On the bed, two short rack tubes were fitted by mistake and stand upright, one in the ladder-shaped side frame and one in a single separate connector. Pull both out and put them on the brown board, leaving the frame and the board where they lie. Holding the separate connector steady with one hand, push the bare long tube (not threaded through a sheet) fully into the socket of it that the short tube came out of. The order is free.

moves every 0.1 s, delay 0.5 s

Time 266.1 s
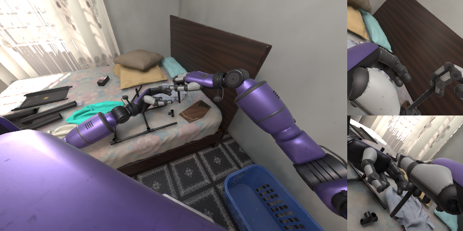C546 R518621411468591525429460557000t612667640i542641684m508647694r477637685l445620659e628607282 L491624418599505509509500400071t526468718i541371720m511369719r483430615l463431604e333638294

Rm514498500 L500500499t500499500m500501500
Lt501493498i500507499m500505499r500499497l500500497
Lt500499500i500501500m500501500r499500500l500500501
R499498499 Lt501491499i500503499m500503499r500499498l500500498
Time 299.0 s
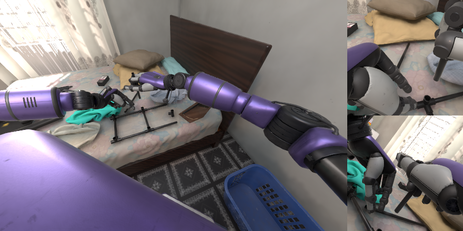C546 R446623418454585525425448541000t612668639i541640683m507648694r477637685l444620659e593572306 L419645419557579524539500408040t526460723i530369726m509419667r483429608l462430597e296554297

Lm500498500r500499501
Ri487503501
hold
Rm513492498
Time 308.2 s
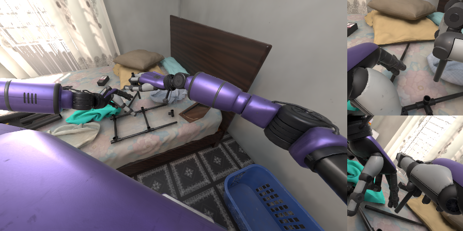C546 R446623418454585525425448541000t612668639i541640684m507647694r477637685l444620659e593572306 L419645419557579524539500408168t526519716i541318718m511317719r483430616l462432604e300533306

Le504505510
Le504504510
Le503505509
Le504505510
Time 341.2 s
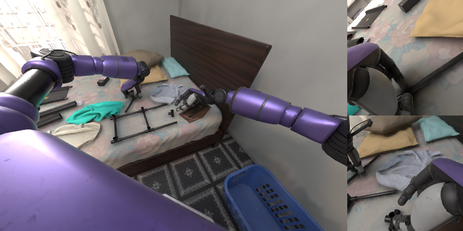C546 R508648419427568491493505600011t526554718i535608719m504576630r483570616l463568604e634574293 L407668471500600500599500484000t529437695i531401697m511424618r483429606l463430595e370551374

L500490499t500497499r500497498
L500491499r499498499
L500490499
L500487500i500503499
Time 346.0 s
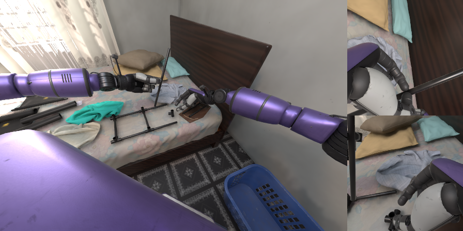C546 R508648419427568492493505600011t526554718i535608719m504576630r483570616l463568604e634574293 L479602434600509502505457410000t529435696i532402698m512421610r482425598l461427589e313555330

L507498494502503496500
L507500493502504496500
L510495492505506493500
L514500486505509491500
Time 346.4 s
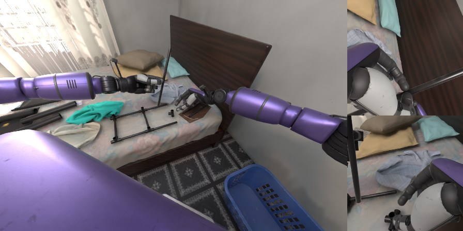C546 R508648419427568492493505600011t526554718i535608719m504576630r483570616l463568604e634574293 L483601430600503493495461408000t529435696i532402698m512421610r482425598l461427589e314559331

L518494486507511489500i502516491m500500499r500499499e520535516
L519494485507511488500e523536518
L518498485506510489500e525532519
L516501487506509490500e526531518
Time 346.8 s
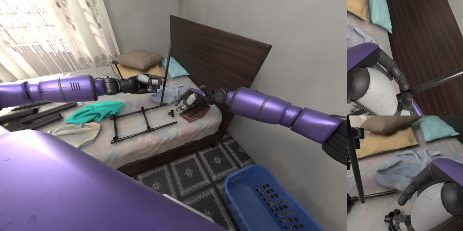C546 R508648419427568492493505600011t526554718i535608719m504576630r483570616l463568604e634574293 L486600427599497486485466407000t529435696i532402698m512421610r482425598l461427589e315565332

L511507491504506494500
L506513495501503497500
L501511498
L500505499
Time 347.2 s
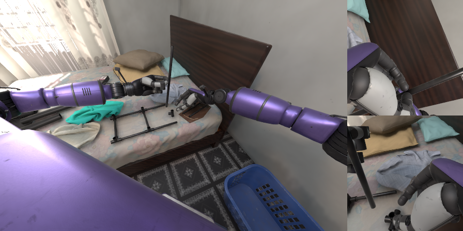C546 R508648418427568492494505600011t526554718i535608719m504576630r483570616l463568604e634573292 L494597420593484468465480408000t529435696i531402698m512421610r482425598l461427589e322577337

L500499498500499500500
L500499498
hold
R494502498499501499500 L499500500501500500500
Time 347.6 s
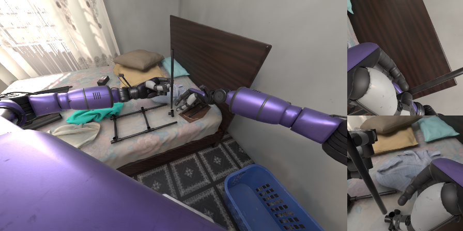C546 R508648418427568492493505600011t526554718i535608719m504576630r483570616l463568604e634574292 L497601417590479461458486410000t529435696i531402698m512421610r482425598l461427589e327583339

R486506498498503499500 L500500499503500499500
R480510497497504499500 L500500499504500498500
R479513497496504499500 L500501499503500498500
R484511497497503499500 L500499498502500498500
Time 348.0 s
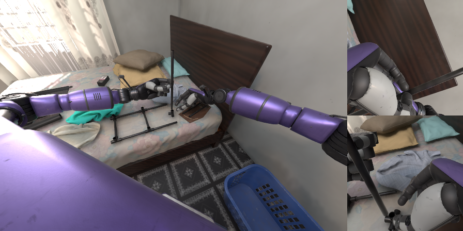C546 R508648419427568491493505600011t526554718i535608719m504576630r483570616l463568604e634574292 L497601417590479462459486410000t529435696i531402698m512421610r482425598l461427589e326584339

R491508498
R496507498e490511502 L499499499
R499508498
R500507498500501500500
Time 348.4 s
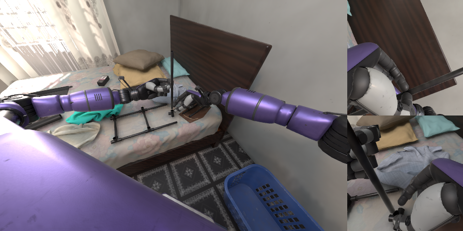C546 R501653418427568491498511599011t526554718i535608719m504576630r483570616l463568604e629572296 L497602417590479461458491410000t529435696i531402698m512421610r482425598l461427589e327586339

R500507498
R500504499
R499503498
hold
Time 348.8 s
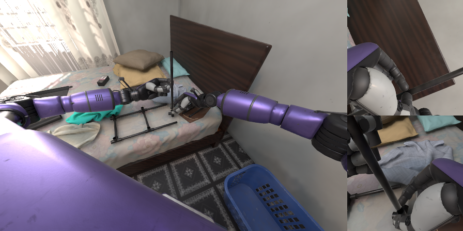C546 R499657418427568491499512599011t526554718i535608719m504576630r483570616l463568604e626572297 L497602417589479461458492410000t529435696i531402698m512421610r482425598l461427589e328587339

Rt500503500i498501500m501500500
Rt500503499i497501499m502500499
Rt500512497i497492497m503500496r500501497l500501497
Rt501520494i499483495m503499494r500500495l501501495
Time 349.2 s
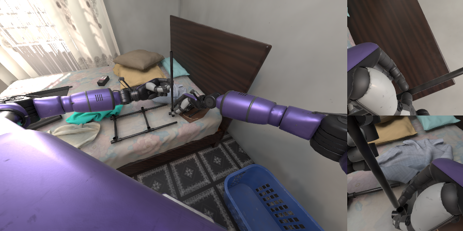C546 R499659418428569492500511599011t527554718i535608719m504576630r483570616l463568604e625572297 L497602417589479461458492410000t529435696i531402698m512421610r482425598l461427589e328587339

Rt501523493i500480494m502499494r500500495
Ri500482494m502500494r499500495l501501496
Rt502519494i499483494m501500494r499500495l501501496
Rt502518495i499484495m501500495r500501495l501501496
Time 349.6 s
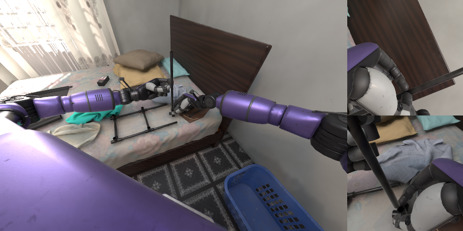C546 R499659418428569492500511599007t527558717i533606718m506577629r483570615l463568603e625572297 L497602417589479461458492410000t529435696i531402698m512421610r482425598l461427589e328587339

Rt502516495i499486495m501500495r500501495l500501496 L500499499
Rt503515496i500487496m501500495r500501495l500501496
Rt503513496i500489496m501501495r499501495l500501496
Rt503512497i500490497m501501495r499501496l500501497
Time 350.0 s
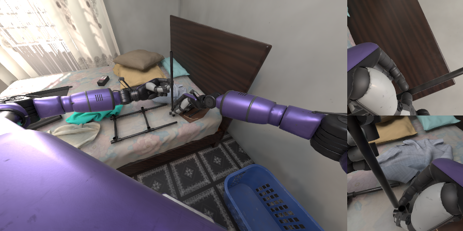C546 R499658418428569492499511599002t526561716i532603718m509576620r483570608l463570597e625572297 L497602417589479461458492410000t529435696i531402698m512421610r482425598l461427589e328587339

Ri499491497m501502497r499502497l500501497
Rt503511497m500502497l500501498
Ri499492498r500503498l500501499
hold
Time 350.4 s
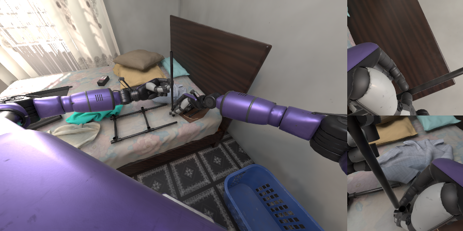C546 R499658418427568492499511599003t525561717i530603718m510576614r483571602l463571592e626573297 L497602417589479461458492410000t529435696i531402698m512421610r482425598l461427589e328587339

Rt502511497r500502499 L500501500
Rt502510497i500493498 L501505500
Rt502509498i500494498 L502507501
Rt502508498 L502508501
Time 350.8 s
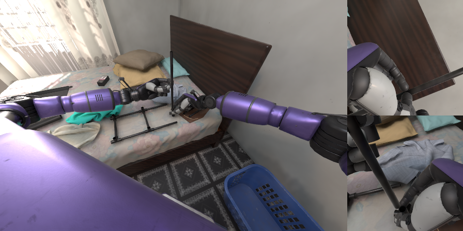C546 R499658418427567492499511599005t525560717i529603718m511579610r482573599l461573589e626573297 L497602417589479461458492410000t529435696i531402698m512421610r482425598l461427589e328587339

Ri500495499 L502508501
L502508501
L502506501
L500505500
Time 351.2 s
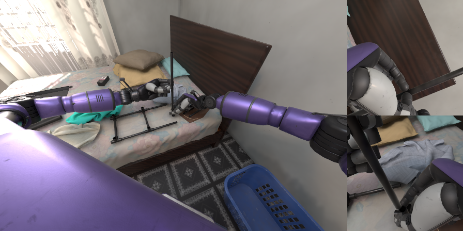C546 R499658418426567492499511599005t525560717i529603718m511579609r483575598l461573589e626573297 L497604417589479461458492410000t529435696i531402698m512421610r482425598l461427589e329588340

Rt502507498i500496499 L500505499
Rt501506498 L500505499
Ri499497499 L500503499
hold
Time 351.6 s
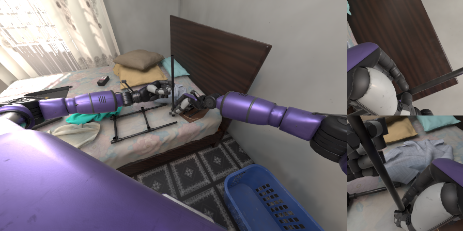C546 R499658418427567492499511599005t525559717i529603718m511579609r483575598l461573589e626573297 L498608418589478460458492410000t529435696i531402698m512421610r482425598l461427589e330590341

Rt501508498i499496499
Rt501510497i500494498
hold
L499503499
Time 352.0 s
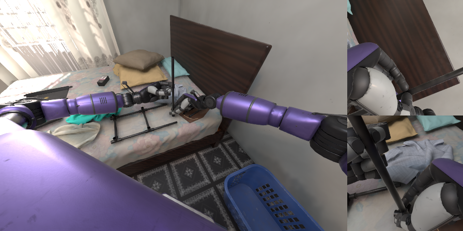C546 R499658418427567492499511599006t525559717i529603718m511579609r483575598l461573589e626573297 L498609418589478460458492410000t529435696i531402698m512421610r482425598l461427589e331591341

Rt502512497i501492498 L499506499
Rt502513497i501490498 L500508499
Ri501490497
Rt501512497
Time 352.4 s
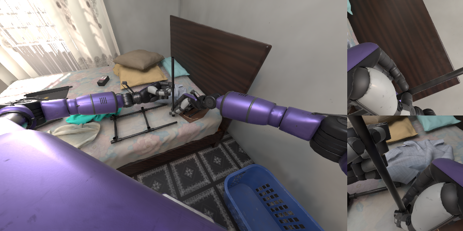C546 R499658418427567492499511599005t524559717i529603718m511579609r483575598l461573589e626573297 L498609418589479461458492410000t529435696i531402698m512421610r482425598l461427589e331591341

Rt500510498i500493498 Lt499485493
Rt500509498i500494499
Rt500508498i500495499 L499503499t499492497i501508496l501500500
Rt500506498i500496499 L500500498t500500501i500501500l500500501
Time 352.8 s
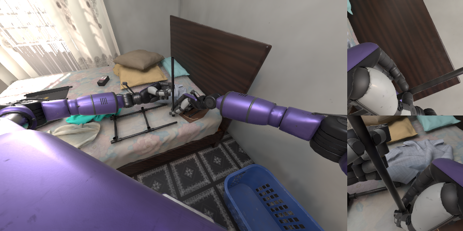C546 R499658418427567492499511599005t525560717i529603718m511579609r483575598l461573589e626573297 L498611418589478460458492410000t531435696i531402698m512421610r482425598l461427589e331592341

Rt500504499i499498499 L500499498t500502500i500498500l500500501
Rt500503499i499500500m500500502r499500500l501500501 Lt500503500i500497500l501500500
Rm500499503r499500502l501499502 L500498499t500504500i499496500l501500500
Ri499499500 L500498499t500508500i499492500m500501505r500501503l501501503
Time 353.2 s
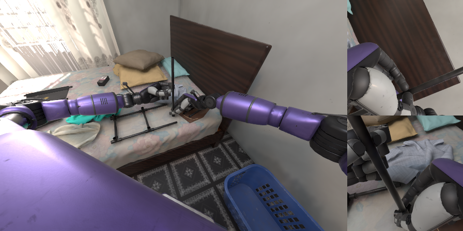C546 R499658418427567492499511599005t524560717i529603718m511579609r483575598l461573589e626573297 L498611418589479460458492410000t531435696i531402698m512421610r482425598l461427589e331592341

Rt501505499m500500501 L496498501t499508500i499491500m499503512r500500506l502505505
Ri500498499m500501499r500501499l501500499 L488497504i499493500m499503513r500502507l502503509
Rr500501498 L481495508m499501512r501506508l501501504
Rl501501499 L477494509m500499508r500504507l501500503
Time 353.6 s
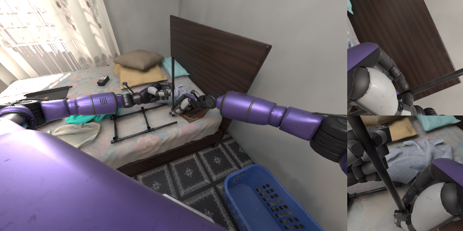C546 R499658418427567492499511599006t524559717i529604718m511578611r482575599l461573590e626573297 L498610418589479461458492410001t531438696i531399698m512421610r482424598l461427589e331591340

Rt500507498i499496499m500500499 L477490509m500500504r500502508l500500503
Rt500509498i500494499 L479481508m500499503r499499506
Rt500510497 L483472507r500500504l500500503
Ri500493498 L487467505m500499502r500500502l501500503
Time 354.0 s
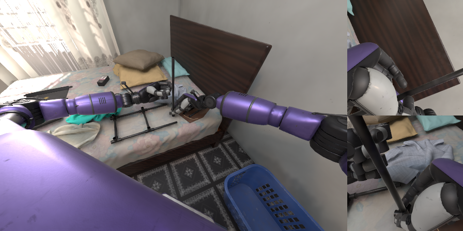C546 R499658418427567492499511599006t525559717i529604718m511579611r482575599l462573590e626573297 L494609419589478461458492409012t530446696i530390698m511425624r483428607l462431597e329589340

Rt500508498i500494499 L489470504l501500503
Rt500507498i500496499 L492477503l501500502
Rt500506499 L495487502l501501502
Rt500505499i499498499
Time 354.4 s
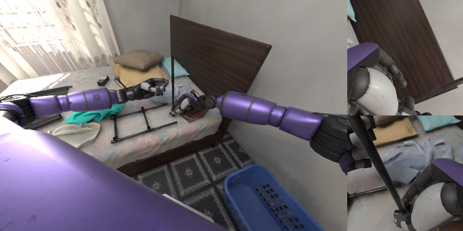C546 R499658418427567492499511599005t524559717i529603718m511579610r482575599l462573589e626573297 L485602423590479461458492409013t530446696i530389698m511424629r482430615l462431601e325583338

Rt500504499i499499500m500500501l501499501
Rm500500503r500499501l501499502 L500500499
Rt501503499i499500500m500499504r500499503
Rm500499504r500499503l501499503
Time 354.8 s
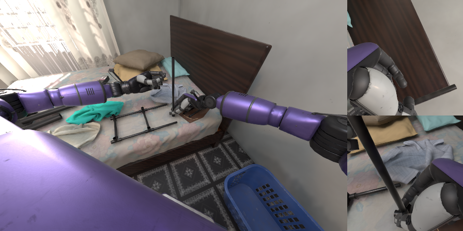C546 R499658418427567492499511599005t524559717i529603718m511579610r482575599l462573589e626573297 L482592425590479461458491410013t530446696i530389698m511424629r483430616l463431604e322577337

Rm500499504r500499503 Lt513493502i499490503m499500506
Rl501499502 Lt554467498i498446512m498490544r500503518l501502505
Lt577436479i500399498m495424587r495467576l497494541
Lt566413454i513387473m493345564r486381588l481443575
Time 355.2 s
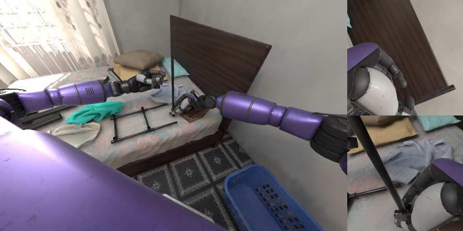C546 R499658418427567492499511599005t524559717i529604718m511578612r482574600l462572591e626573297 L482592425589479461458492410013t530446696i530389698m511424629r483430616l463432604e322577337

Lt520410438i514423464m500327496r487326533l472375552
Lt488437453i514474482m503390459r493359476l469365496
Lt487470474i508488487
Lt487489494m501491491r500482483
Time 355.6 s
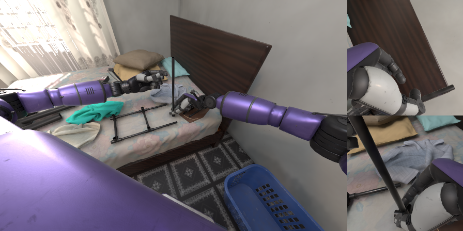C546 R499658418427567492499511599005t524559717i529604718m511577616r482573603l462571593e626573297 L482592425589478461458492410019t586414695i527330710m508408685r482431648l461435618e322577337

Rt501504499i499499500m500500501r500500501l501500501 Lt492497502l499494494
Rt501507498i500496499m500501499r500500499l501501499 L499496499503501501500t493498502
Rt501508498m500501497r500501496l501501497 L498492500507502503500
Rm500501496 L497487500511503505500t500499499
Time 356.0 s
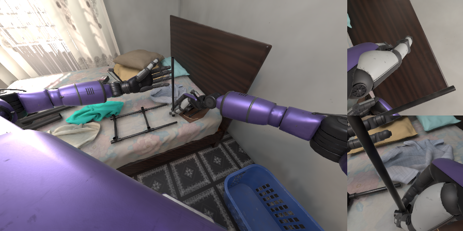C546 R499658418427567492499511599005t524559717i529604718m511577616r482573603l462571594e626573297 L482592425590478461459492409050t604322630i545256677m507234681r470252677l431291655e322577337

Rt501507498m500501496r499501496l500501497 L497483500514503506500
Rm500501497r499501497 L496482501516503507500t501500499
L496481500516503507500
L496480500516503507500t499500500
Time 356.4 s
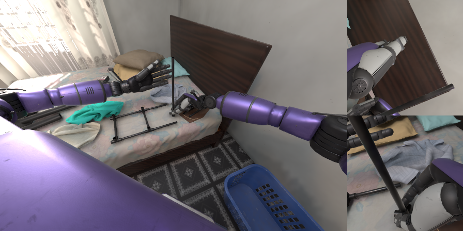C546 R499658418427567492499511599005t524559717i529603718m511578615r483574602l462572592e626573297 L481590425589482459457495410052t597318631i547249669m508232679r469247671l430285649e322576337

L496480499516503507500
L497480500517503507500
L497481499517503506500
L497480498516503506500
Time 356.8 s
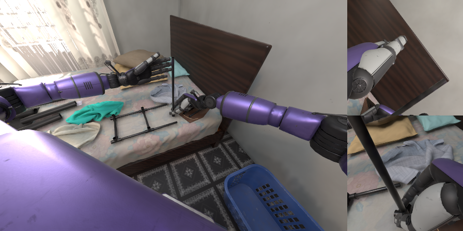C546 R499658418427567492499511599006t524559717i529603718m511579611r482575598l461573589e626573297 L480584425588500452452511413052t598318630i547249669m508232679r469246671l430285649e322571339

Rt500508498i500496499m500500499r500501499 L497480498516503506500
L497480499516503506500
L498481499516503506500
L498481498516503506500
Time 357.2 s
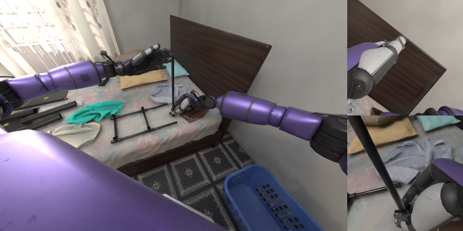C546 R499658418427567492499511599006t524559717i529603718m511579610r482575598l461573589e626573297 L479578425584521450446526420052t597318630i547249669m508232679r469246671l430285649e323566341

L499482497516503506500
L503485495516503506500
L507490495516503506500
L513496493516503506500
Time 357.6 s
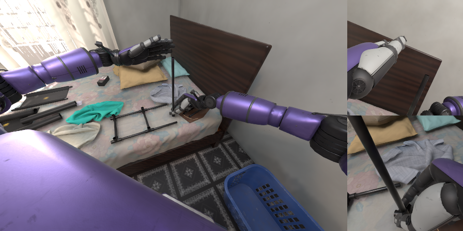C546 R499658418427567492499511599006t524559717i529603718m512579610r482575598l461573589e626573297 L477571424578541453439538431052t597318630i547249669m508232679r469247671l430285649e323561342

L517501492516503506500
L522506490517504506500
L525509490516503506500
L527511489516503506500
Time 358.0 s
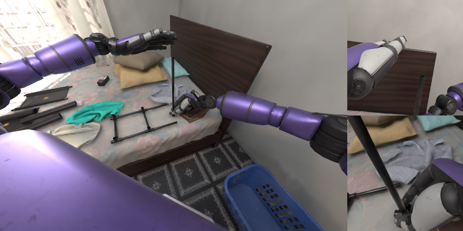C546 R499658418427567492499511599006t524559717i529603718m512579610r482575598l461573589e626573297 L478566424571559462431547445052t597318630i547249669m508232679r469246671l430285649e325557344

L526511489516503505500e518497516
L527511489517503505500
L526511488517503506500
L525512488516503506500
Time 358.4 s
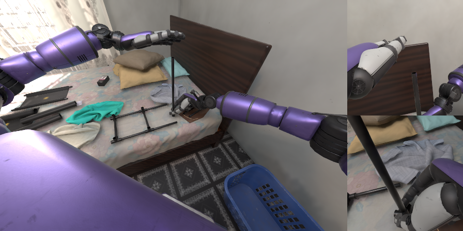C546 R499658418427567492499511599006t524559717i529603718m512579610r482575598l461573589e626573297 L487570421562574474423551461052t597318630i547249669m508232679r469246671l430285649e329555348

L525511489515503505500
L520508491513502503500
L513505493509502501500
L506502496505501500500
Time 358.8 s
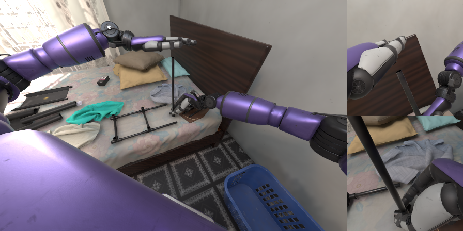C546 R499658418427567492499511599006t524559717i529603718m512579610r482575598l461573589e626574297 L498576418553584490416550478052t597318630i547249669m508232679r469246671l430285649e333553352

hold
hold
Rt500507499
hold
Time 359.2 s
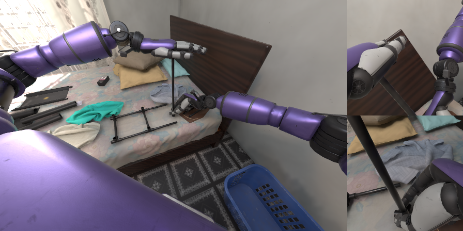C546 R499658418427567492499511599006t524559717i529603718m512579610r482575598l461573589e626574297 L506581415546589504412546490052t597318630i547249669m508232679r469246671l430285649e337551356

hold
Rt500505498i499497499 L500509499
Rt500504499i499499500m500500501r499500500 L500519499
Rt501503499i499500500m500499503r500499502l501500502 L500521499
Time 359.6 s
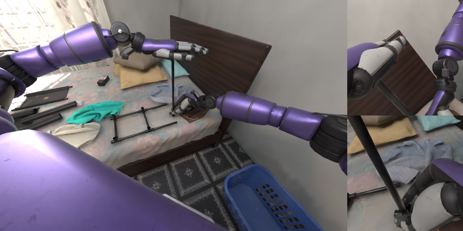C546 R499658418427567492499511599006t524559717i529603718m512579610r482575598l461573589e626573297 L507581415546588505412547491052t597318630i547249669m508232679r469246671l430285649e337551355

Rt501504499i499499500m500499504r500499503l501499503 L499516500
L499512499
Rm500500502 L499511499500500501500
L500513499
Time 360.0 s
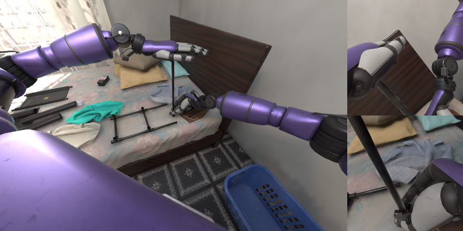C546 R499658418427567492499511599006t524559717i528603718m512579610r482575598l461573589e626573297 L507585415547588505412547491052t597318630i547249669m508232679r469246670l430285649e337552355

L500517499
Ri500499500m499500502r500499501l501500501 L500520499
Rt501503499 L500521499499500500500
Rr500499501l501499502 L500523499
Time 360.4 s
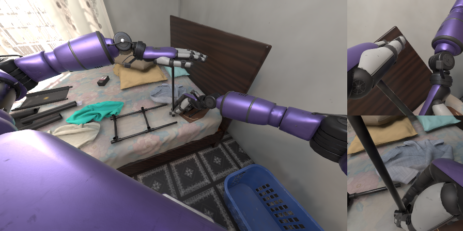C546 R499658418427567492499511599005t524559717i528604718m512578613r482574601l462572592e626574297 L506590415547588505412547491052t597318630i547249669m508232679r469246670l430285649e337554355

Ri499500500m500500502r500500501 L500523498
Rt500504499i499499499m500500501 L500522498
Rt500505499i499498499m500500499r500501499l501501499
Rt501506499i500496499m500500497r500501497l501501498
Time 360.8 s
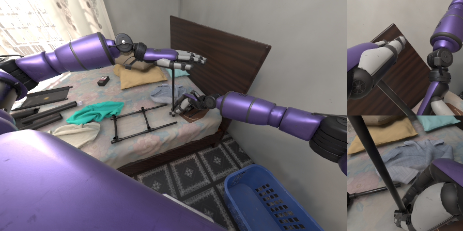C546 R499658419427567492499511599005t524559717i529604719m511578615r482573602l462572593e626574297 L506593416544589506411545491052t597318630i547249669m508232679r469246670l430285649e337554356

Rt501509498i500493499m500501496r500501496l501501497
Rt501510497m500501496r499501497l500501497
Rt501508498r499501497 L501521497
Rt501506499i500496499m500500498l500501499 L501523497
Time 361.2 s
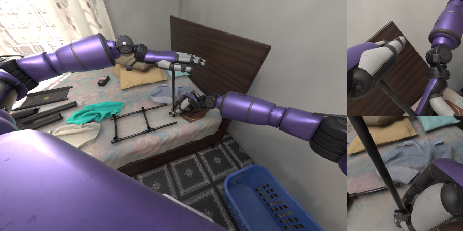C546 R499658419427567492499511599005t524559717i529604718m511578616r483573603l462571594e626574297 L506595416543590507410544491052t597318630i547249669m508232679r469246670l430285649e337554356

Rt500504499i499498499
Rt500503499i499500499m500499502r500500501l501500501
Rt501502500i499501500m500499505r500499504l502498503 L502524497
Rt501501500m500499507r500498505l502498505
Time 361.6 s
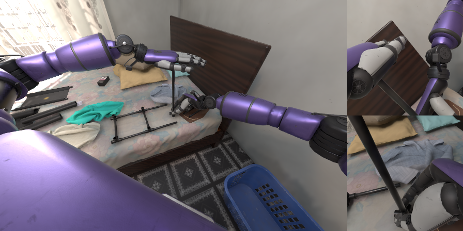C546 R499658419427567492499511599005t524560717i529604719m511579611r482574599l462572590e626574297 L506595416543590507410543491052t597318630i547249669m508232679r469246670l430285649e337554356

Rt502505499i500497500r500499505 L501521497
Rt502506498i500496499m500501500r500501500l501500500 L500510498
Rt501504499i500498500r500501498l500501498 L499497498
R500500498t500501500i499500500m500500499r500500499l500500499 L500487498
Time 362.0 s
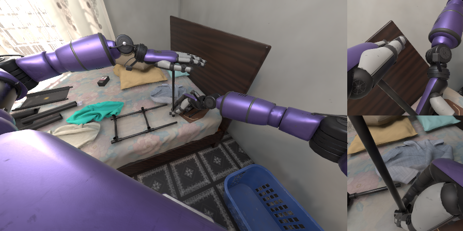C546 R499658419427567492499511599005t524559717i528604718m511577613r482574600l462572591e626574297 L506595416543590507410543491052t597318630i547249669m508232679r469246670l430285649e337554356

R499497497t499500500i499502500m500499501 L499478498
Rt499498500i499503500r500499501 L493471500
Rt500497500i500504500 L484470502e500493500
Rt500496500i500505500 L470477504e491495493
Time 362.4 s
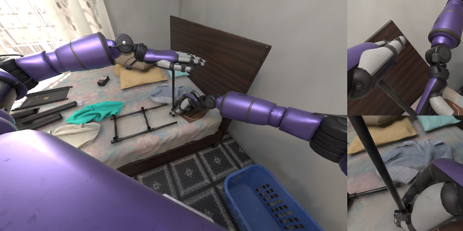C546 R499658418427567492499511599005t525559717i529603718m511578616r483574603l462571593e626573297 L505594415543590506410543491052t597318630i547249669m508232679r469246670l430285649e337554355

Rt501487500i499514501m500499505r500499503l501499503 L459486506
Rt502486500i499514501m499499509r500501506l500499503 L453492507
R500498499i498511501m499499509r500500506l500499503 L453493507
R504495499i498507500m500499506r499501505l501500503 L454493506
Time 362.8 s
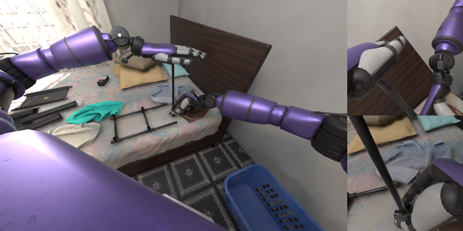C546 R499657418427568492500512599009t524557718i528606718m511577617r483573603l462571593e626572297 L502583415545589505411545491052t597318630i547249669m508232679r469246670l430285649e335551353

R508490499i499502500m500500504r500500504l501500503 L454494507
R515487500m500501503r500500503l501500503 L456494507
R520485500i500499500r500499502l500500503e507508495 L459495506
R523485501r500499502l500500503e508508494 L469497505
